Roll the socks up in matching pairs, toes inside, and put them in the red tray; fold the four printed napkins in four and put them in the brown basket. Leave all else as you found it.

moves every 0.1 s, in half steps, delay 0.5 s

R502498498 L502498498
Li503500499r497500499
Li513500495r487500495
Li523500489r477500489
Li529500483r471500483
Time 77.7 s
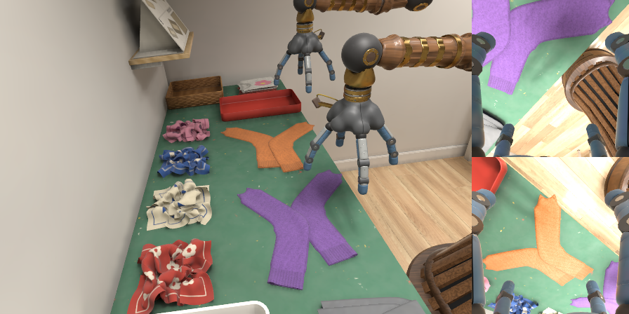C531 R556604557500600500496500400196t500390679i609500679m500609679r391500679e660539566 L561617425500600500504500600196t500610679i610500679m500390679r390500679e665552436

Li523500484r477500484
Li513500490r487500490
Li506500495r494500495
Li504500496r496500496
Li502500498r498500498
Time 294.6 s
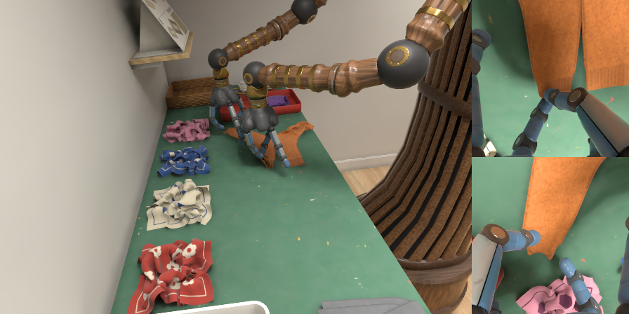C531 R476648562504600501406504465048t500466679i644500659m500534679r354500657e565546602 L507645494501600500578500562000t500500676i615500677m493488681r377500675e589558432

R504506500i503500497r501499501
R504506500
R504506500r502499502
R504504500
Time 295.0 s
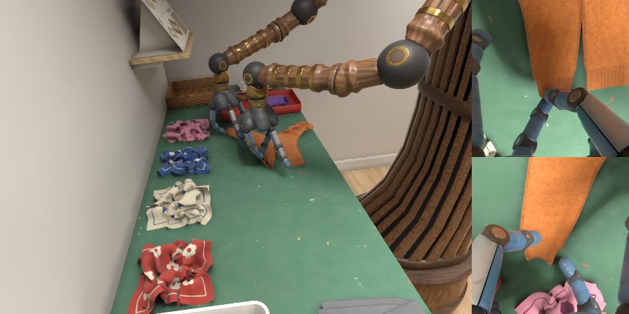C531 R476653562503600501406504465046t500467679i643500660m500533679r353501657e565546599 L507645494501600500578500562000t500500676i615500677m493488681r377500675e589558432

R504502500
Rr503498503
Rr504498503
Rr504498504
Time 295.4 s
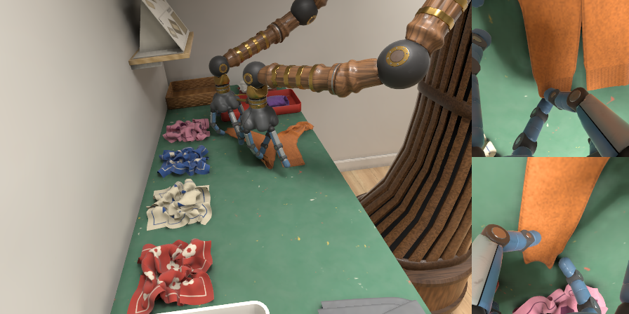C531 R476654562503600502406504465046t500467679i646500657m500533679r352501656e564546598 L507645494501600500578500562000t500500676i615500677m493488681r377500675e589558432

Rt500501500m500499500r503499503
Rt500505500m500496500r501500501
hold
Rt500505500m500495500
Rt500505500m500495500
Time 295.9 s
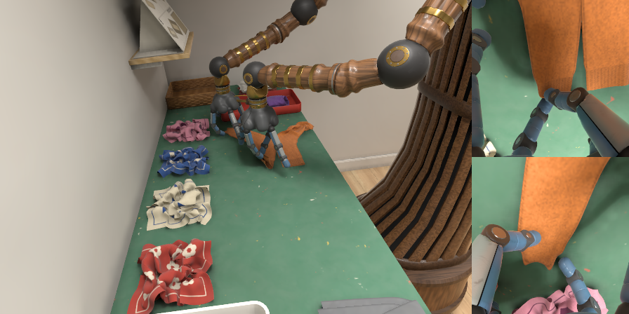C531 R476655562503600502407503465046t500467679i646500657m500532678r353500657e564546598 L507645494501600500578500562000t500500676i615500677m493488681r377500675e589558432

Rt500505500m500495500
Rt500505500m500495500
Rt500505500m500495500
Rt500505500m500495500
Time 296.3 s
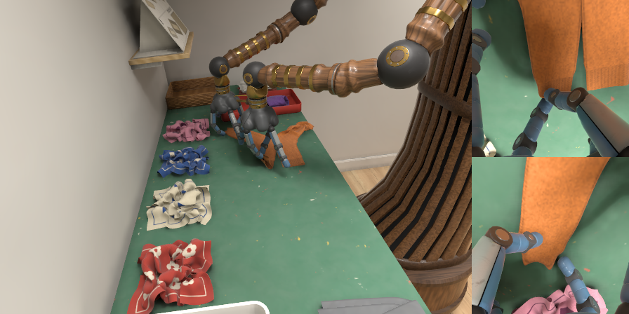C531 R476655562503600502407503465038t500472679i646500657m500529679r354501658e564546598 L507645494501600500578500562000t500500676i615500677m493488681r377500675e589558432

Rt500506500m500495500
Rt500506500m500494500
Rt500506500m500494500
Rt500507499m500494499
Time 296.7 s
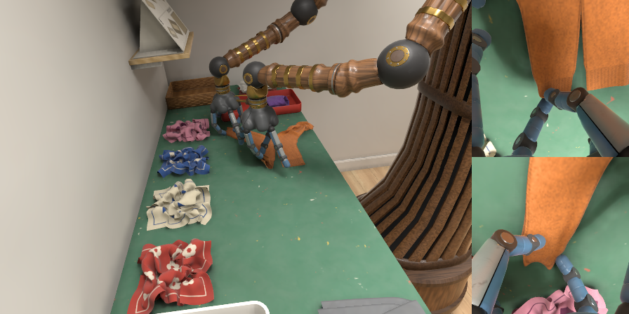C531 R476655562503600502407503465027t500478679i646500657m500524679r355501658e564546598 L507645494501600500578500562000t500500676i615500677m493488681r377500675e589558432

Rt500503499m500494499
R502502500t500500499m500494500
Rm500495500
Rm500495500
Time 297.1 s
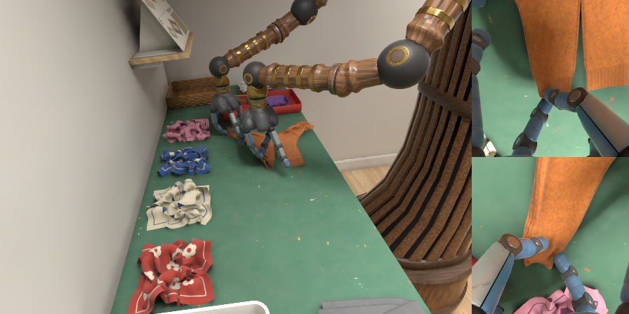C531 R476655562503600502407504465015t500484680i646500657m500519680r355501659e564546598 L507645494501600500578500562000t500500676i615500677m493488681r377500675e589558432

Rm500494500
Rm500493501
Rm500492501
Rt500502499m500491498
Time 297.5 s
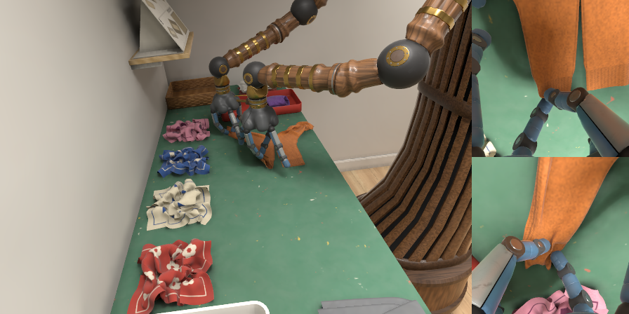C531 R475655562503600502407504465008t500485679i646500657m500512679r356501659e564546597 L507645494501600500578500562000t500500676i615500677m493488681r377500675e589558432

Rt500508496i496500504m500487491r499500499
Rt500513493i493500506m500479485r503500503
Rt500516491i493500506m500477482r507499506
Rt500514492i492500506m500476484r509499507
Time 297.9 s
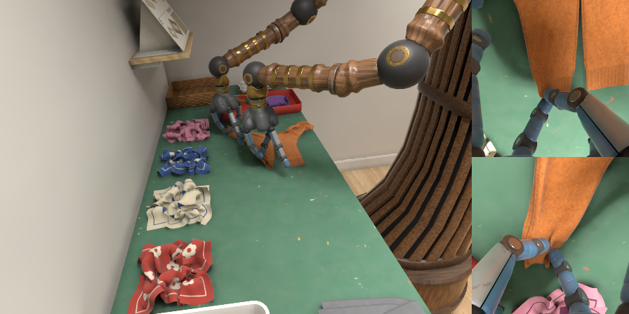C531 R475654562503600501406503465003t500485679i646500657m500507682r357500660e564546598 L507645493501600500578500562000t500500676i615500677m493488681r377500675e589557432

Ri492500506r509499507
Ri492500506r507499505
Ri492500505r506499504
Ri492500505
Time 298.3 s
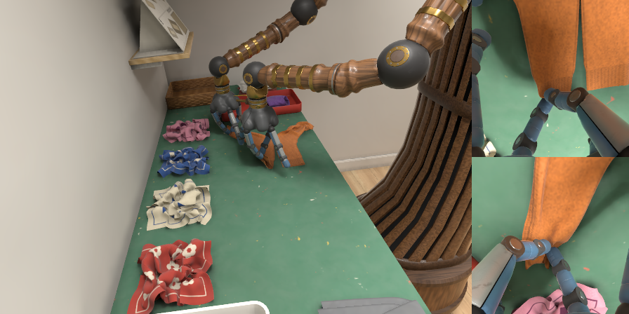C531 R475655562503600501406503465000t500488678i641500662m500506680r360501663e564546598 L507645494501600500578500562000t500500676i615500677m493488681r377500675e589558432

Ri492500505r505499503
Ri492500505r505499503
Ri493500504r506499503
Ri496500502r506499503
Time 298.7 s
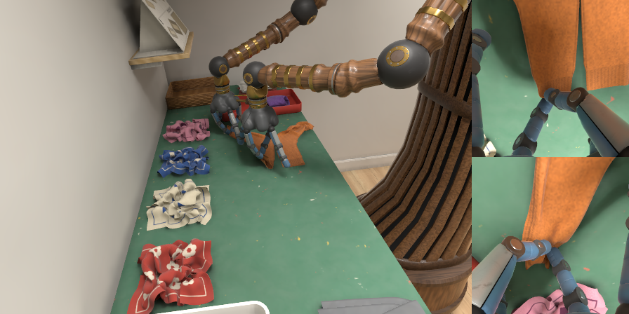C531 R475655562503600501406503465000t500488678i631500669m500506680r368501669e564546598 L507645494501600500578500562000t500500676i615500677m493488681r377500675e589558432

Ri498500501r506499503
Ri498500501r506499503
Rr506499503
Rr505500502
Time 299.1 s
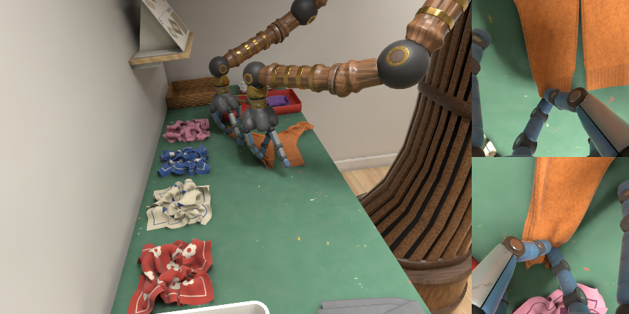C531 R475655562503600501406503465000t500488678i622500675m500506680r372501671e564546598 L507645494501600500578500562000t500500676i615500677m493488681r377500675e589558432

Ri499500500r504500502
Rr503500501
Ri499500500
Ri497500501
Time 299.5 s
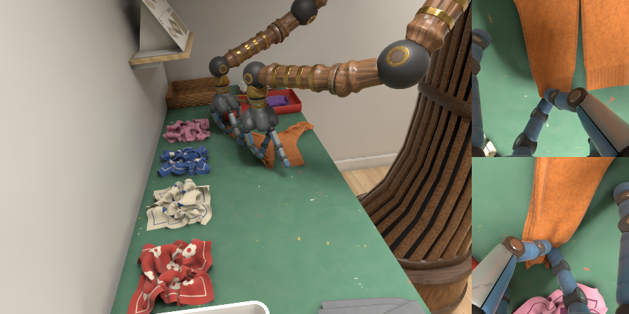C531 R475655562503600501406503465000t500488678i619500676m500506680r380500675e564546598 L507645494501600500578500562000t500500676i615500677m493488681r377500675e589558432

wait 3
R506496502
R506492502
R504488500
R504488500
R502486500
R502486500
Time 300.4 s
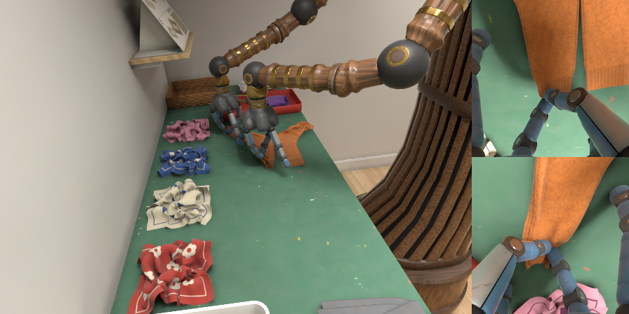C531 R475654562503600501406503465000t500488678i615500677m500506680r385500677e565547598 L507645494501600500578500562000t500500676i615500677m493488681r377500675e589558432

R504482500500500502500e494492506
R506480500e501494514
R506478498498500502500
R506478498498500502500
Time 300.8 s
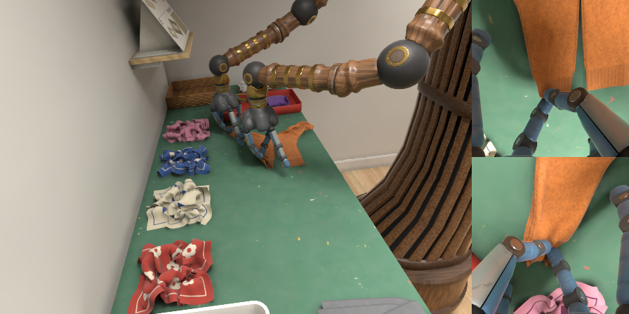C531 R476653562503600501406503465000t500488678i615500677m500506680r385500677e565547599 L507645494501600500578500562000t500500676i615500677m493488681r377500675e589558432

R506478498498500502500
R506480498498500502500
R504486498
hold
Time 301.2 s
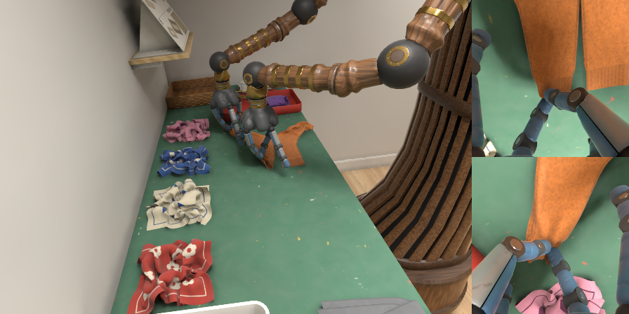C531 R476649562502600501406502465000t500488678i615500677m500506680r385500677e566547603 L507645494501600500578500562000t500500676i615500677m493488681r377500675e589558432

hold
hold
hold
hold
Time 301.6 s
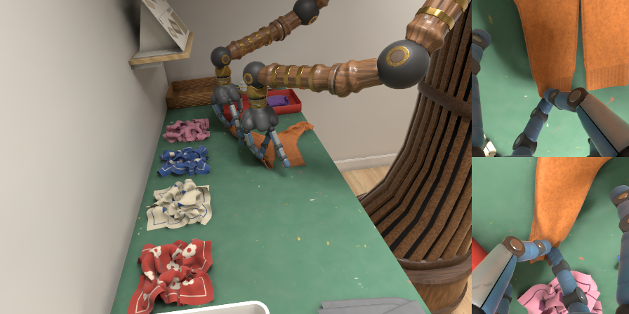C531 R477645561500600500406500465000t500488678i615500677m500506680r385500677e568548606 L507645494501600500578500562000t500500676i615500677m493488681r377500675e589558432

hold
hold
hold
R502498500
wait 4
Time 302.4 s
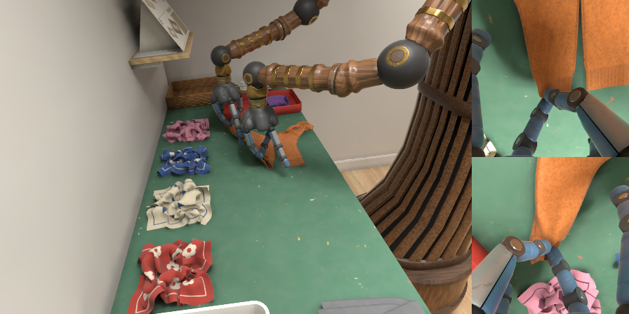C531 R477645561500600500406500465000t500488678i615500677m500505680r385500677e568548606 L507645494501600500578500562000t500500676i615500677m493488681r377500675e589558432

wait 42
R514482505500502502500 L502484500500506502500
R525468509500504502500 L504470502500510502500
R531464510500506500500 L504464502500512500500
R531466508 L504464504500512500500e483484491
R529466508500504498500 L504464502500510500500
R529466508500506498500 L502464502500510498500
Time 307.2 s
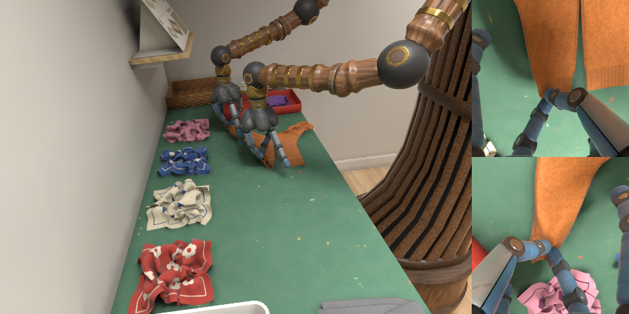C531 R477643561500600500406500466000t500488678i615500677m500505680r385500677e569549607 L506644494500600500579500561000t500500676i615500677m493488681r377500675e589558431

R529466510 L502466502500512498500
R531466510502504498500e513502519 L502466502500512500500
R535472512502508498500e517506519 L504470502500514500500
R541478512500508500500e525512517 L502478504500516500500
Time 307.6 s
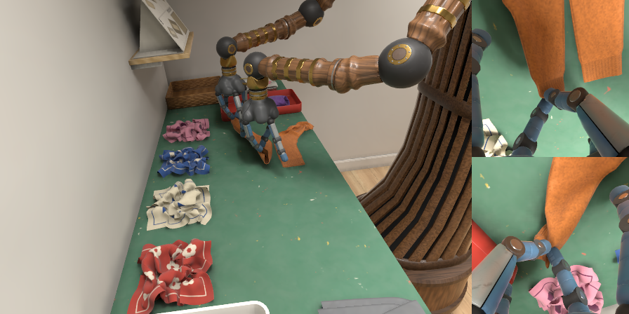C531 R483636564499600499405499469000t500488678i615500677m500505680r385500677e575552614 L507636494499600500584501554000t500500676i615500677m493488681r377500675e588556428

R543482512500508500500 L500482506500516500500
R543480514500510498500 L500480508500516500500
R543482514500510498500 L502480506500516498500
R543482514500508498500 L500480506500516498500
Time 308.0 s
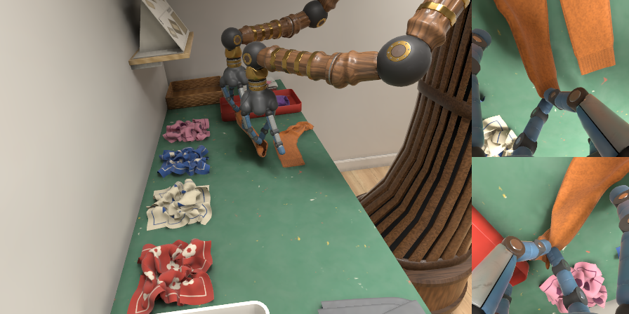C531 R490629566499600500404499474000t500488678i615500677m500505680r385500677e581555618 L507629495500600500589500545000t500500676i615500677m492488681r377500675e586554426

R543482514502508498500 L500482506500516500500
R543480512502510498500 L502482506500516500500
R543480512500508498500 L502480506500516500500
R543482514500508500500e530512506 L500480506502516500500e482482495
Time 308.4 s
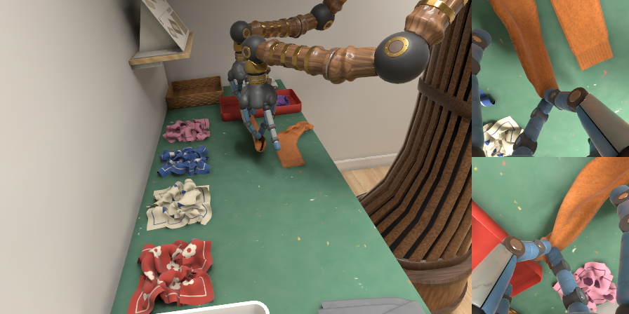C531 R499625569499600499402499480000t500488678i615500677m500505680r385500677e590559622 L507625497500600500594500534000t500500676i615500677m492488681r377500675e584551426

R544492507502512500500e530514500 L500490506502520500500
R544500501502516498500 L500498504500522500500
R544502497500516498500 L502502504500522500500
R544502497500516498500 L502502504500522500500
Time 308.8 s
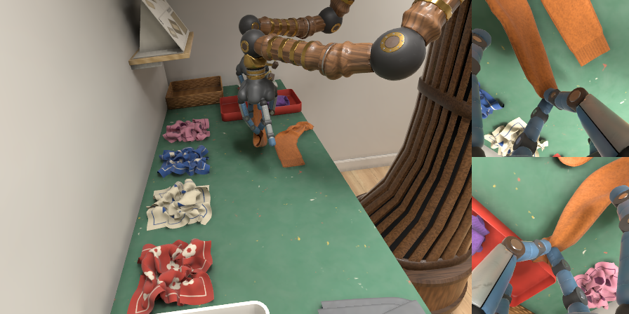C531 R508621572499600499401499487000t500488678i615500677m500505680r385500677e599564623 L507621498500600499598500522000t500500676i615500677m492488681r377500675e582549425

R546504497500516498500 L502502504500522500500
R546504499502514500500 L502502504500522500500
R544502499502514500500e535516486 L502502504502522500500
R542502500502516498500 L504502504502522500500
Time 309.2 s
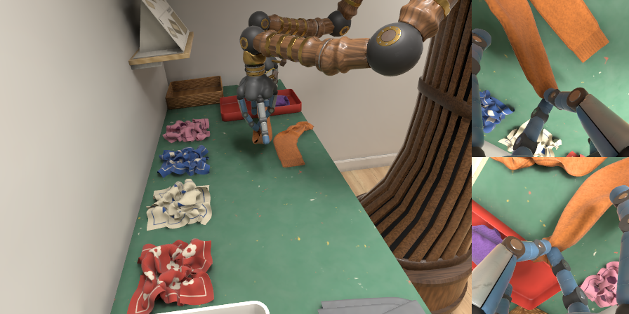C531 R517620573499600500400499498000t500488678i615500677m500505680r385500677e609568621 L506620499500600500600500506000t500500676i615500677m492488681r377500675e579546424

R532510498500512498500 L508508500500516500500
R520516495 L510516497500512502500
R514520495502502498500 L512520495500510502500
R512520495502502498500 L514520495500508500500
